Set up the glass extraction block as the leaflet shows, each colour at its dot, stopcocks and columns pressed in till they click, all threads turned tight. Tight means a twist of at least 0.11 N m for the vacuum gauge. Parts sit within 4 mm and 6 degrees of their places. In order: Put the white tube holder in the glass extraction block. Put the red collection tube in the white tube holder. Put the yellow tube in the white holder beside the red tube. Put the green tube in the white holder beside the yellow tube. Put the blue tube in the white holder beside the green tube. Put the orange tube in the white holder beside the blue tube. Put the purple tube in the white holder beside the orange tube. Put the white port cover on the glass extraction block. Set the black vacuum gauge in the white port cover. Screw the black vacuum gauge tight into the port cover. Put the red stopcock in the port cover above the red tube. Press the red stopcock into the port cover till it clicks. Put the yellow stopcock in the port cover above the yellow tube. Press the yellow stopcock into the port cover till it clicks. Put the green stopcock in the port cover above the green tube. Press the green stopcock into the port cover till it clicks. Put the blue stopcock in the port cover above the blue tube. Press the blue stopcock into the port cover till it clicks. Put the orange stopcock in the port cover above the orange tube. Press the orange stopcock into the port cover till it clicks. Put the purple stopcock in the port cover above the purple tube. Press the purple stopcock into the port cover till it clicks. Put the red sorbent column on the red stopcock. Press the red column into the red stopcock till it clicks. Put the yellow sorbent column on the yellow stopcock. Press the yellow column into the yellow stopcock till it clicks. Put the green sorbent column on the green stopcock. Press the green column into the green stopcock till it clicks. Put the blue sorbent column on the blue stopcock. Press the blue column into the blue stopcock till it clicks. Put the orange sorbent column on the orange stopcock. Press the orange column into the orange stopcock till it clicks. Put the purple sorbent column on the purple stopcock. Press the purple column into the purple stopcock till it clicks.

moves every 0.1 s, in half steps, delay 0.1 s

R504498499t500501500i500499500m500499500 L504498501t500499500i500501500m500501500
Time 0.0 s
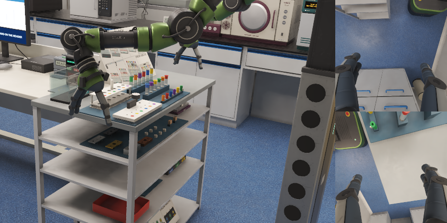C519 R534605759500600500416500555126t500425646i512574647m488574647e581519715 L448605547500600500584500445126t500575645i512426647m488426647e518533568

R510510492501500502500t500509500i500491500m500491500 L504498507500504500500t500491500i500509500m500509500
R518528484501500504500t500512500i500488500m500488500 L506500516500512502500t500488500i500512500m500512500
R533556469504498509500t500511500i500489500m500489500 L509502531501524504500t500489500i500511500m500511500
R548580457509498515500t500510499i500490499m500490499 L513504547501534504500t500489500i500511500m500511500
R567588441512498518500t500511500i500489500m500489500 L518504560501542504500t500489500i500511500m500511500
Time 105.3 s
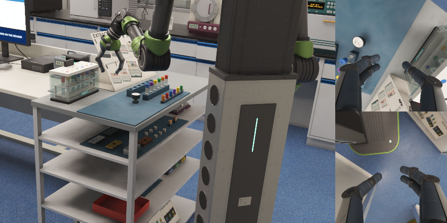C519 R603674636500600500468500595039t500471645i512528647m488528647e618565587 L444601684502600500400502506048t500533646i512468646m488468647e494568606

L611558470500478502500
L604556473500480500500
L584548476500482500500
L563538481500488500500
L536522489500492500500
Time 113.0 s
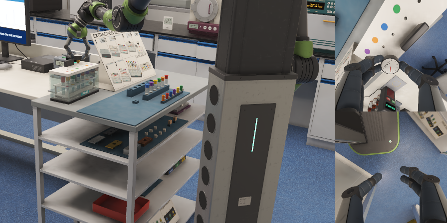C519 R603674636500600500468500595039t500471645i512528647m488528647e618565587 L402594713500600500402500481032t500524645i512476646m488475647e465539643

hold
hold
L500498498500510502500t500492498m500509497
L502498499500526502500
L502498499500552502500i500507498
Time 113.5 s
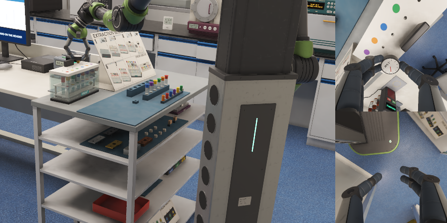C519 R603674636500600500468500595039t500471645i512528647m488528647e618565587 L402595713500600500401500483032t500525645i512476646m488476646e465539643

L502498499500574500500m500508498
L500498498500590500500t500492498
L500498498500596500500m500507498
L502498500502598500500
L502498500502592500500
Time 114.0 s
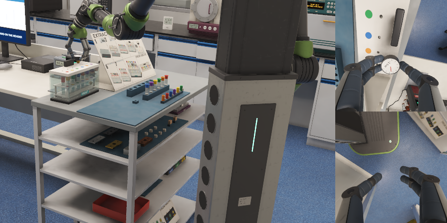C519 R603674636500600500468500595039t500471645i512528647m488528647e618565587 L402595713500600499408501539032t500525645i512476646m488476646e467546636

L500498500502564500500
L500498500502534500500
hold
hold
hold
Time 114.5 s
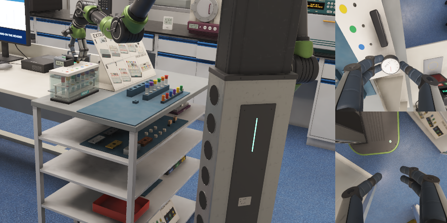C519 R603674636500600500468500595039t500471645i512528647m488528647e618565587 L402595713500600500428500569032t500525645i512476646m488476646e466548632

hold
hold
L502498499
hold
L504498499
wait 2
L502498499500498500500t500496499i500503499m500504499
L502498499500494500500t500499500i500500501m500500501
L502498499500490500500t500501500i500498500m500498500
L502498499500484500500t500503500i500497500m500497500
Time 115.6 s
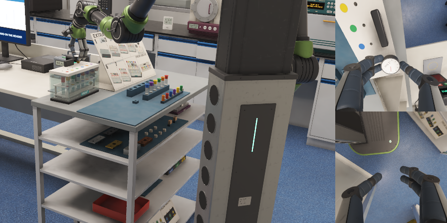C519 R603674636500600500468500595039t500471645i512528647m488528647e618565587 L402595713500600500426500568034t500526645i512475646m488475647e466548632

L503498497500456500500t500503500i500497500
L501498496500422500500m500498500
L501496496500398500500i500499500
L500496498500388502500
L502496499500386502500t500501500i500499500m500499500
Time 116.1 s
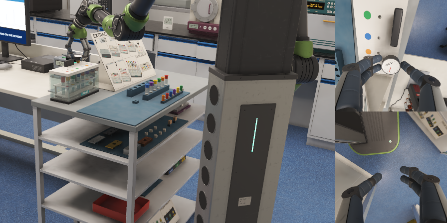C519 R603674636500600500468500595039t500471645i512528647m488528647e618565587 L402595713501600500404501528040t500529645i512472646m488472647e467546636

L500496498500384502500
L500494498500384502500t500501500i500499500m500499500
L501494496500390502500t500501500i500499500m500499500
L501494496498422501500
hold
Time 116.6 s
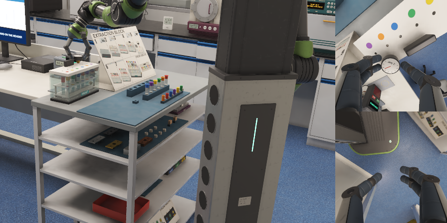C519 R603674636500600500468500595039t500471645i512528647m488528647e618565587 L402595713500600501411500455042t500530645i512471646m488471647e463533647

hold
hold
hold
L502498499500504500500t500496500i500504500m500504500
L502498499502506500500m500505500
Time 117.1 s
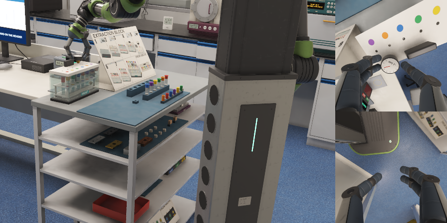C519 R603674636500600500468500595039t500471645i512528647m488528647e618565587 L402595713500600500420499439042t500530645i512471646m488471647e462528651

L502498499502510500500t500495500i500504500m500505500
L502498499500516500500t500496500i500504500m500505500
L502498499500544500500t500501500i500505500m500499500
L502498499500578500500t500498500i500501500m500502500
L502500499500602500500t500494498i500503499m500504499
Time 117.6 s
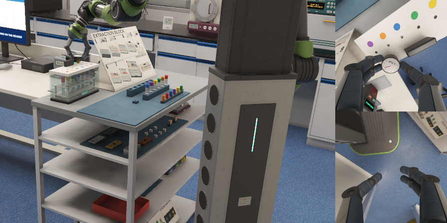C519 R603674636500600500468500595039t500471645i512528647m488528647e618565587 L402595713500600500412500453035t500527646i512475647m488474647e463531649

L500498498500612500500t500490497i500505498m500507498
L500498498500614500500
L500498498502616500500t500491498i500506499m500507498
L502496500502616500500
L502496500502608500500t500492498
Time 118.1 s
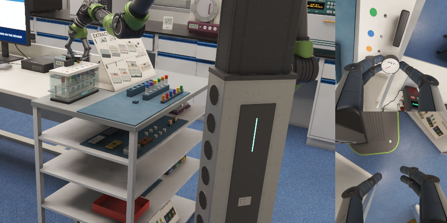C519 R603674636500600500468500595039t500471645i512528647m488528647e618565587 L402595713501600499403501525032t500525645i512476646m488476646e467545638

L500496500502576500500
L500496498502540500500
L500496498502514500500
hold
hold
